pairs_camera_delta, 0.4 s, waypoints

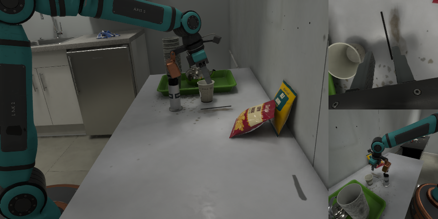R 169 -117 1046, 40 85 35, -1 38 -92, 28. Camera 431, -11 -92 -38

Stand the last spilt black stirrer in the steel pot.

position x=+78 y=+34 z=+5 rotation rx=+0.3 ry=-8.2 rz=+17.2
